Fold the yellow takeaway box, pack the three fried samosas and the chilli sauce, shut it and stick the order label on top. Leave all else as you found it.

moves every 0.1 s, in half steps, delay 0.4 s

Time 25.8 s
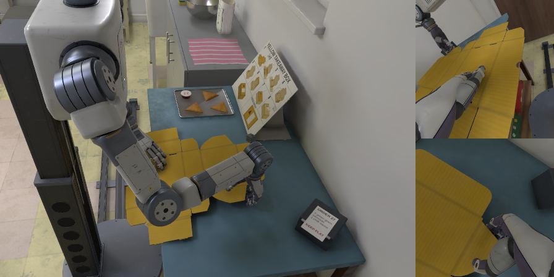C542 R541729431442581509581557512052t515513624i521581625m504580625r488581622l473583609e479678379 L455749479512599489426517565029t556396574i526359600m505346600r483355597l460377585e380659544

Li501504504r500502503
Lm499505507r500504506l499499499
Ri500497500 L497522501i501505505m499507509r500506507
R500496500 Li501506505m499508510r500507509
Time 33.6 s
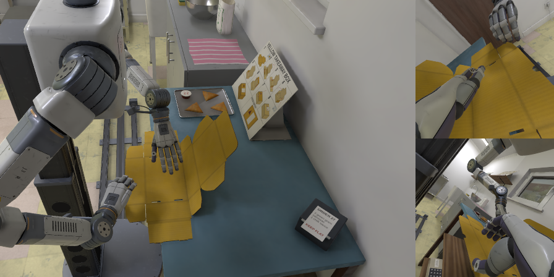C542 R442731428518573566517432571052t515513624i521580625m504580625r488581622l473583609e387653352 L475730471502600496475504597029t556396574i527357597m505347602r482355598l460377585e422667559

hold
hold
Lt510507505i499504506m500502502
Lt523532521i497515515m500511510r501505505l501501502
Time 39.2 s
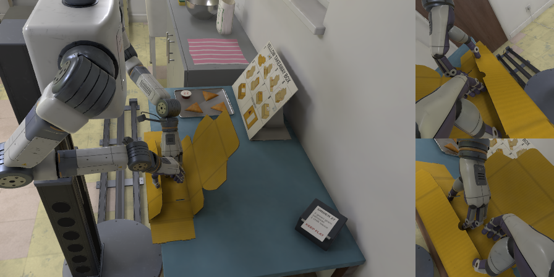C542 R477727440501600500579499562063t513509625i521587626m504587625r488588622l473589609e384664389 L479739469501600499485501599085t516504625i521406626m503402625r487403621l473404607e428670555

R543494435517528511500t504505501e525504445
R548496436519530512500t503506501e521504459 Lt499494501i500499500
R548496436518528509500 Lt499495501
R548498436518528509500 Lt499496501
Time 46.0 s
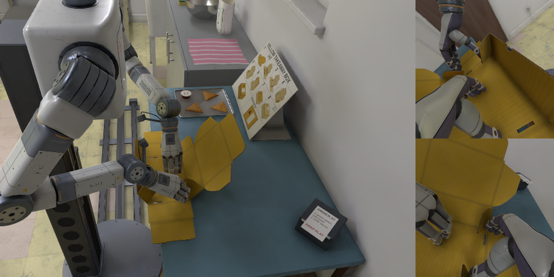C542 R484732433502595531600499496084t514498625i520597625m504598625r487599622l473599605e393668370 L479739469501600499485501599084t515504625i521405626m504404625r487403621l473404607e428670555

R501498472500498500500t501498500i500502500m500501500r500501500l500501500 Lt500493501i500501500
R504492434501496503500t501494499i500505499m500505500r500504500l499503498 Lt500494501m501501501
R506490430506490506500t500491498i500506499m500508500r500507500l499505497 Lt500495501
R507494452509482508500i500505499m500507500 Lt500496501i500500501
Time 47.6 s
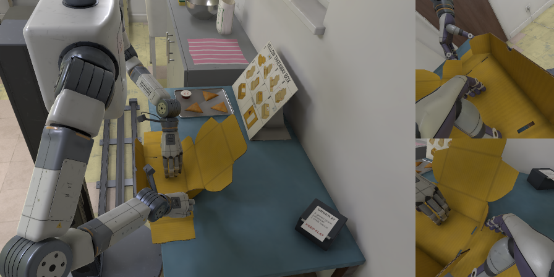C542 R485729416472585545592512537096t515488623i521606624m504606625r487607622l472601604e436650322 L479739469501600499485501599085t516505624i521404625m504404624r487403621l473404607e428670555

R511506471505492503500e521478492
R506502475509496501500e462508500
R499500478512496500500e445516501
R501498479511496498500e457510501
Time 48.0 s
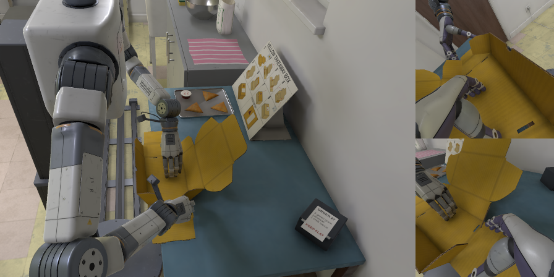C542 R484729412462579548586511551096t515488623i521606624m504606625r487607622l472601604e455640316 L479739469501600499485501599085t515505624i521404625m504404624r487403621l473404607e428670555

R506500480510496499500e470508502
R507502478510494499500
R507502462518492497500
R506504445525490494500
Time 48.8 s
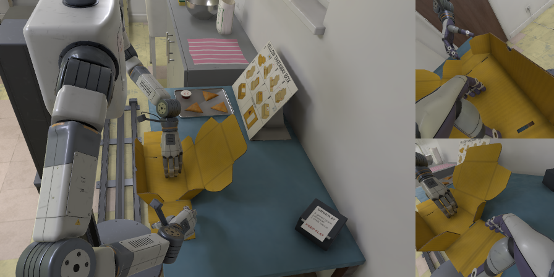C542 R487729400458571557581501558096t515488623i521606624m504606625r487607622l472601604e439645318 L479739469501600499485501599085t515505624i521404625m504403624r487403621l473404607e428670555

R501514479516504475500
R500516481514506474500
R499520487513510475500
R499524494512512477500e462544552
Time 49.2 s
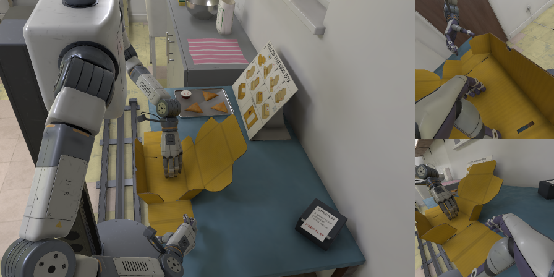C542 R487730392467566567579481558096t515488623i521606624m504606625r487607622l472601604e430651323 L479739469501600499485501599085t515505624i521404625m504404624r487403621l473404607e428670555

R497530501510510480500e473546554
R497536505508506484500
R498526506505502489500
hold
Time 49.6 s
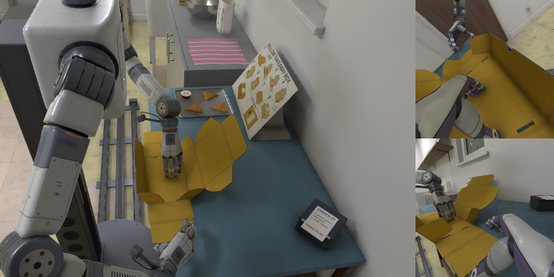C542 R488734389483564575576460551096t515488623i521606624m504606625r487607622l472601604e422659332 L479739469501600499485501599085t515505624i521404625m504404624r487403621l473404607e428670555

hold
hold
R499500513
R498500525
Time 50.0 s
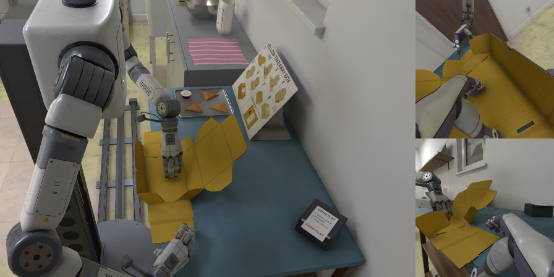C542 R487739390493561579573449545096t515488623i521606624m504606625r487607622l472601604e421665339 L479739469501600499485501599085t515505624i521404625m504403624r487403621l473404607e428670555

R498494529
R499484523
R501466517
R503448514
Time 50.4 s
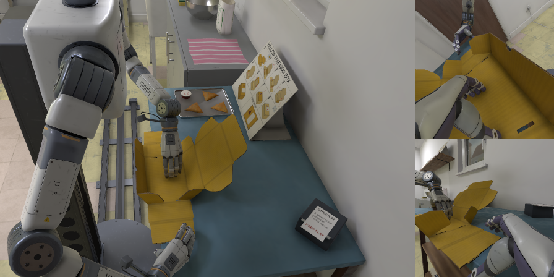C542 R487739391493561579573450545096t515488623i521606624m504606625r487607622l472601604e420666340 L479739469501600499485501599085t515505624i521404625m504404624r487403621l473404607e428670555

R507434523e480464471
R506426535t502502501e483464470
R508426548t502504501e484468476
R507432556t502505502e487476483
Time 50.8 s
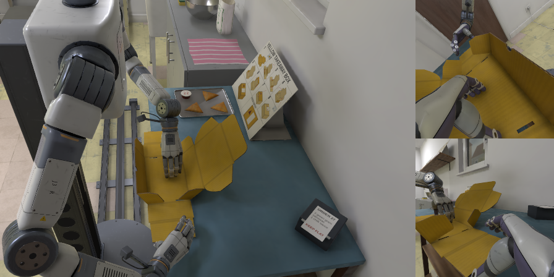C542 R487734395493561579573450546096t514486622i521606624m504606625r487607622l472601604e417662338 L479739469501600499485501599085t515505624i521404625m504404624r487403621l473404607e428670555

R504440564e492486490
R503446570t501503501e497492493
R500456575t501503501e504500498
R499464580e511506502
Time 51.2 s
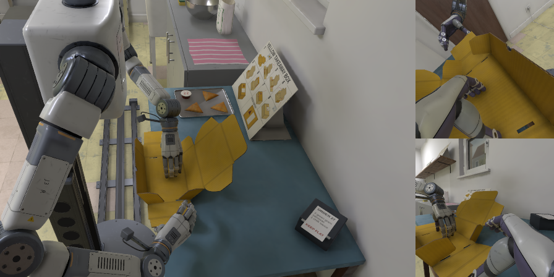C542 R488719403493561579573450546096t515486622i521606624m504606625r487607622l472601604e414656332 L479739469501600499485501599086t515505624i521404625m504404624r487403621l473404607e428670555

R497472583e514514509
R496480585e518522513
R493492586e520530517
R491498582
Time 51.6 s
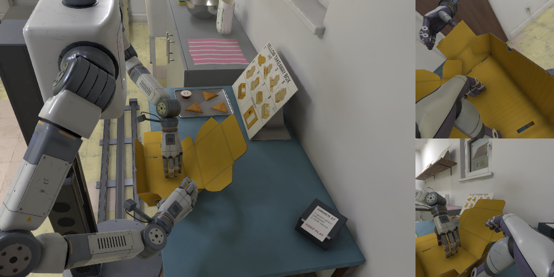C542 R488709418493561579573450546096t515488623i521606624m504606625r487607622l472601604e415655331 L479739469501600499485501599086t515505624i521404625m504404624r487403621l473404607e428670555

R495500553
R500498514
R509494468
R514486433
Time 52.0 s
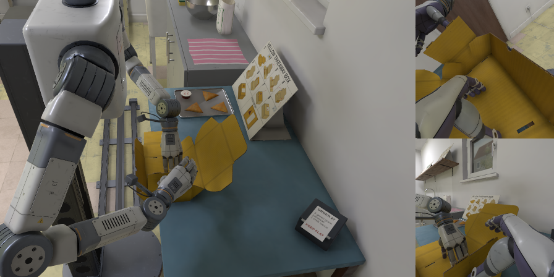C542 R486705435493561579573450546096t515488623i521606624m504606625r487607622l472601604e420660334 L479739469501600499485501599085t515505624i521404625m504404624r487403621l473404607e428670555

R516484422498500506500e498454458
R516484430495496511500
R515488446494494517500
R515490462491492522500t501501500
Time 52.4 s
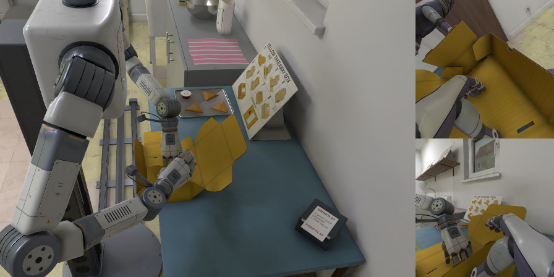C542 R487704435493561579573450546096t515488623i521606624m504606625r487607622l472601604e418658332 L479739469501600499485501599085t515505624i521404625m504403624r487403621l473404607e428670555

R512492470488490526500t500499500
R510492473490490524500t500498499
R508496484495494516500
hold
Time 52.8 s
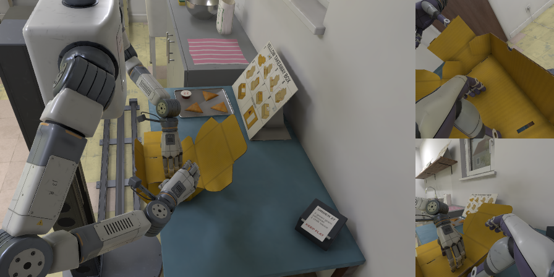C542 R489701421485563576576458549096t516490624i521606624m504606625r487607622l472601604e426648322 L479739469501600499485501599085t515505624i521404625m504404624r487403621l473404607e428670555

hold
hold
Rt499500500
hold
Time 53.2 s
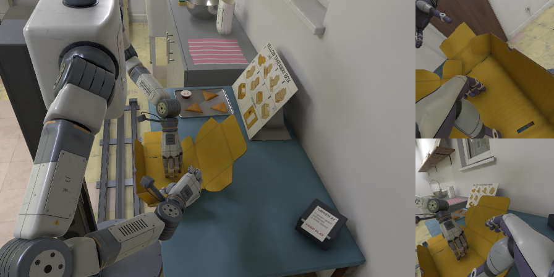C542 R490700416472564572578472556096t516488623i521606624m504606625r487607622l472601604e435641316 L479739469501600499485501599086t515505624i521404625m504404624r487403621l473404607e428670555

hold
R485512519487500509500 L499480509499494502500
R470522536478502517500 L501448513498488503500
R475516532480504513500 L504446512498488503500t500500501i500499500
R484510518486504508500e554478494 L501474513499490502500
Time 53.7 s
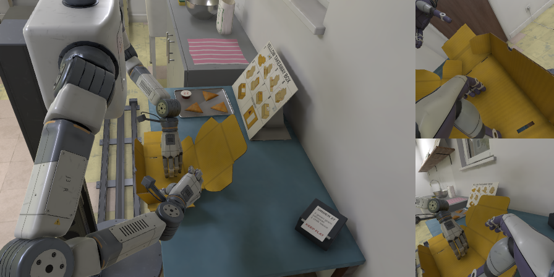C542 R490700416472564572578472556096t515488623i521606624m504606625r487607622l472601604e435641316 L479739469501600499485501599085t515505624i521404625m504404624r487403621l473404607e428670555

R489506510492500505500e534488498 L497494508499492502500
Re516496501 L498498503
Rl500503498
hold
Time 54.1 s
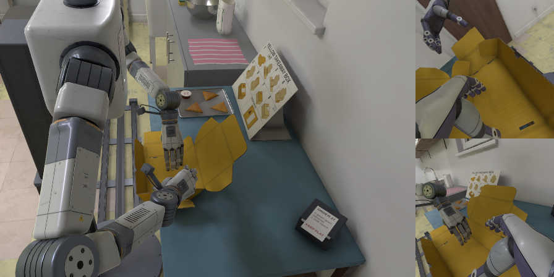C542 R485704422467570563581487557096t515488623i521606624m504606625r487607622l472601604e449635313 L479731472499600498477502597084t515503625i521404625m504404625r487403621l473404607e425667558

hold
R494506506496500502500e522494499 L500498504499496502500
R491506511492502505500 L499498509499492502500
R489502514494500506500e524500503 L500498512499492502500
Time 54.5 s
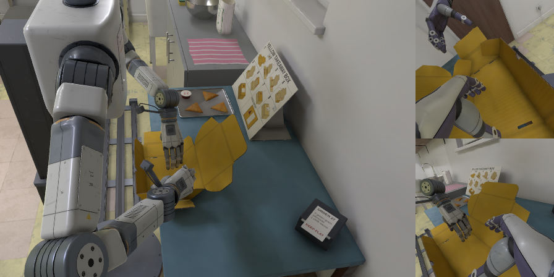C542 R484704423466570562581488558096t515488623i521606624m504606625r487607622l473601604e451635313 L478731472499600498475502597084t515503625i521403625m504404625r487403621l473404607e425667559

R488502516494500506500e487520506 L500498512499492502500
R482510522489502507500 L498494518498486503500
R472520530480504513500 L497492531497476505500
R463526540473506513500 L497490543497468508500
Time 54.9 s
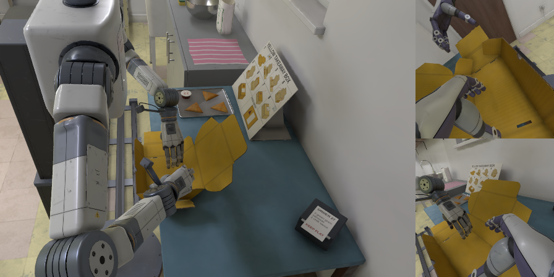C542 R483705424464571560581492558096t515488623i521606624m504606625r487607622l473601604e455634314 L478730473498600497472502596084t515503625i521403625m504404625r487403621l473404607e423666559

R458526547471508505500 L496490547496464510500
R456522550471510498500 L499490547496464510500
R454522554469512492500 L499490547497464508500
R451520554469514490500 L497490546497464508500
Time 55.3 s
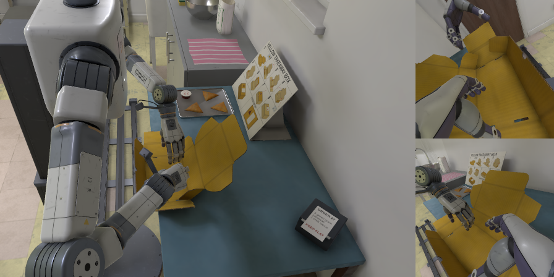C542 R477708430459575552582506556096t515488623i521606624m504606625r487607622l473601604e443647320 L478729479495600495457503590084t515503625i521403625m504404625r487403621l473404607e418662563

R450522556470514488500 L497490546496462507500
R455522552470510488500 L500492545496464507500
R463526543468506487500 L503498540496464507500
R474526533468502487500 L509502534495464504500
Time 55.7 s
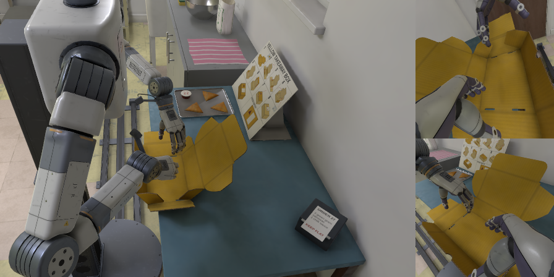C542 R467713441466586538587515546096t515488623i521606624m504606625r487607622l473601604e423665338 L478726489490599490434501575084t515503625i521403625m504404625r487403621l473404607e410656567

R481530526468500487500 L511504531494464501500
R487530520468498487500 L511504528494464501500
R488532519470498488500 L511504528493464503500
R492538516476498490500 L511504531494464501500
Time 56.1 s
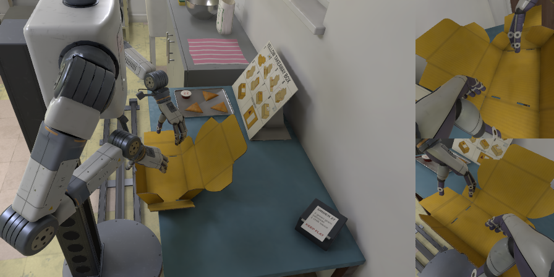C542 R460719449475595519591516538096t515488623i521606624m504606625r487607622l473601604e408672358 L478725497490598483417501555084t515503625i521403625m504404625r487403621l473404607e403652568

R498548511484496492500 L511504531494464501500
R502556504490494496500 L511504531494464501500
R506554499497494498500e522508495 L511504528494464501500
R505546496 L511504528495462504500
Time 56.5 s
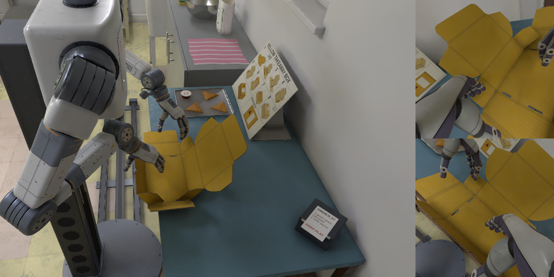C542 R458726452483599499592516535096t515488623i521606624m504606625r487607622l473601604e404675370 L481726503494597476405502532084t515503625i521403625m504404625r487403621l473404607e395653563

R500536496500498500500 L512504529495462504500
R499524497 L508504524496470502500
R496522495 L503504514
Rm500503501
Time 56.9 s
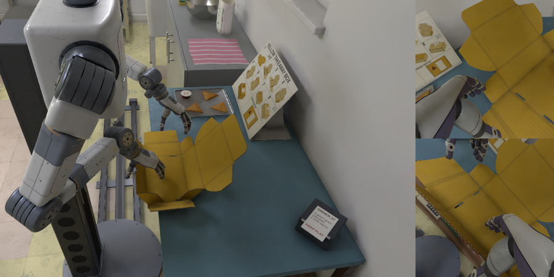C542 R459737453486599494591516538096t515488623i521606624m504606625r487607622l473601604e407676371 L483727509499596471400500505084t515503625i521403625m504404625r487403621l473404607e386656554

Rm501504502
hold
Rm501505502
Rm500506502
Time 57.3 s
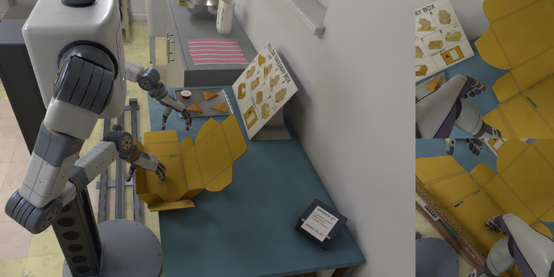C542 R459738453489599495592512538096t515488623i521606624m504604624r487607622l473602604e407676371 L484727512502595469400499492084t515503625i521403625m504404625r487403621l473404607e383659549

Rm500506502
Rm500507502 L504500500
hold
Rm501508501
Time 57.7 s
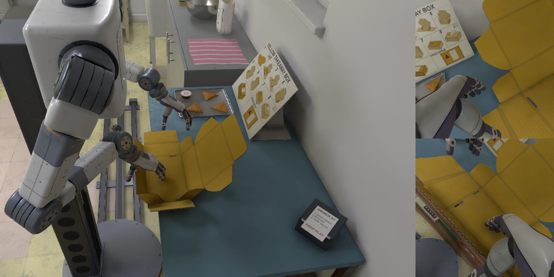C542 R459737453490599495592511538096t515488623i521606624m504604625r487607622l473602604e407676370 L484727512502595470400500492084t515503625i521403625m504404625r487403621l473404607e383659549

hold
Rm501509500
Rm501509500
Rm501510500
hold
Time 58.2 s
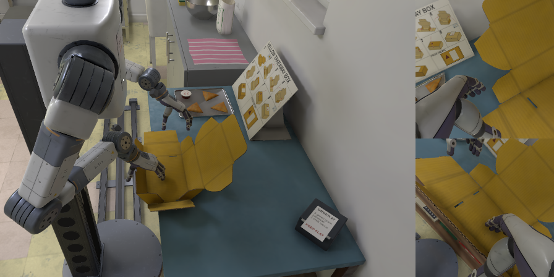C542 R459737453490599496592511538096t515488623i521606624m504604626r487607622l473602603e407676370 L484727512502595470400500492084t515503625i521403625m504404625r487403621l473404607e383659549

Le493504489
Rm501511499 Le486516465
Le479524444
Le479528432
Rm501511499 L503500502e483530426
Rm501511499 Le486530420
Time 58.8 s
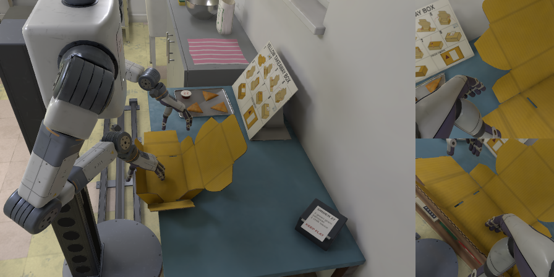C542 R459737453490599495592511538096t515488623i521606624m504604626r487607622l473602603e406676370 L484727512502595469400500492084t515503625i521403625m504404625r487403621l473404607e382660545

Le491528416
Rm501512498 Le498528413
L504502500500500500500e502522426
Le502512456
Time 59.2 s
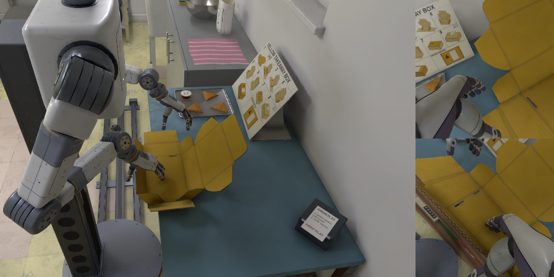C542 R459737453490599495592511538096t515488623i521606624m504605626r487607622l473603603e406676370 L484727512502595469400500492084t515503625i521403625m504404625r487403621l473404607e379666531

Rm501512499
hold
hold
hold
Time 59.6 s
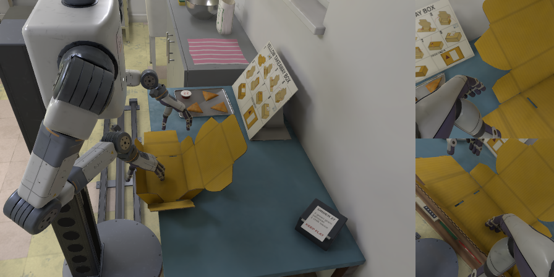C542 R459737452490599495592511538096t515488623i521606624m504606625r487607622l473603603e406676370 L484727512503595469400500492084t515503625i521403625m504404625r487403621l473404607e379671516

L517520496t500502499i500498500m500498500r500498500l500497499
L526536488
L526534469e521516497
L514520452e505502508
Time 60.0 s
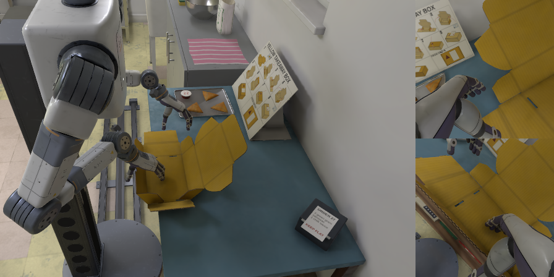C542 R459737452490599495592511538096t515488623i521606624m504606625r487607622l473603603e406676370 L484727512502595470400500492084t515503625i521403625m504404625r487403621l473404607e379671516

Rm500513499 L481510455e478484512
L451504465498498499500e452468501
L438494470e443462485
L442484468i501503501e445460479
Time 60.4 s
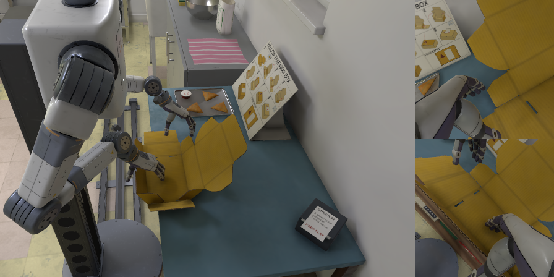C542 R459737452490599495592511538096t515488623i521606624m504606625r487607622l473603603e406676370 L488733506502595469400500492088t515505624i521401625m504402625r487401621l473402605e383673516

Rm501514499 L453480458i501503501e456464487
L465484447e467470496
L482492439i501502500e483484494
L497498434e499498487
